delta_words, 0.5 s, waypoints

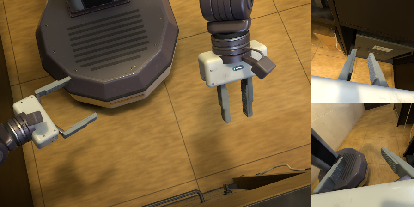R -187 735 200, 74 37 57, 60 2 -80, 104. L 159 589 125, 20 66 -72, -97 0 -26, 32. Camera 1276, 0 97 25, 100 0 0

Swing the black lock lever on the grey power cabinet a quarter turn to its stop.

R away 1 tipaway 0 L up 5 near 8 tipaway 0
